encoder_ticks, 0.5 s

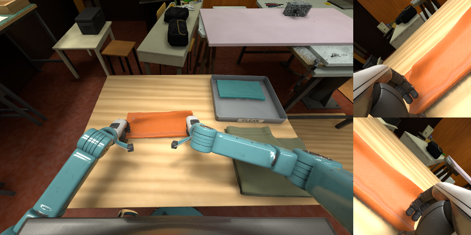R joints 45 25 -74 110 1 -83 74, 464 -59 751, 9 0 -100, 100 2 9, 30, tips 15 24 124, 21 69 126, 4 69 125. L joints 5 25 -20 122 0 -72 34, 449 221 750, 9 1 -100, -99 -5 -9, 30, tips 15 -24 124, 21 -69 125, 4 -69 125. Torso joints 259. Base. Head 0 55. Camera 160 0 1302, 57 0 -82, 0 -100 0
2566,2331,1209,3299,2061,1099,2892,30,15,24,124,21,69,126,4,69,125,2109,2332,1819,3436,2043,1229,2433,30,15,-24,124,21,-69,125,4,-69,125,259,0,0,2048,2048,2674

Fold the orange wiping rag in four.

2554,2328,1204,3271,2048,1127,2897,30,15,24,124,21,69,126,4,70,126,2102,2327,1815,3405,2032,1264,2436,30,15,-24,124,21,-69,125,4,-70,125,259,0,0,2048,2047,2674
